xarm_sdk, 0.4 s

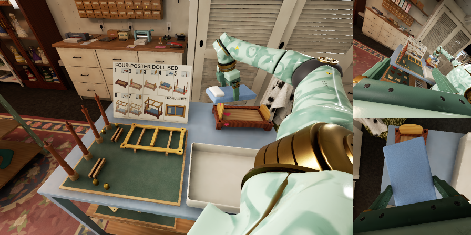R 350 -672 199, -18 -27 -95, -82 57 0, 102. L 353 404 369, 49 -86 -14, -78 -51 36, 110. Base. Head -48 40. Camera 130 -63 545, 51 -57 -64, -74 -67 0
right.set_servo_cartesian([350.0, -671.6, 198.6, 180.0, -18.9, -124.5])
right.set_gripper_position(792)
left.set_servo_cartesian([353.0, 404.5, 368.6, 111.1, -67.6, 10.2])
left.set_gripper_position(850)
base.move(0.0, 0.0, 0.0)
head.move(-48.0, 39.9)

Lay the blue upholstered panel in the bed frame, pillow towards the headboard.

right.set_servo_cartesian([309.2, -735.7, 180.8, 180.2, -19.2, -139.7])
right.set_gripper_position(714)
left.set_servo_cartesian([353.1, 404.8, 368.4, 111.1, -67.6, 10.2])
base.move(-0.1, -0.2, 0.0)
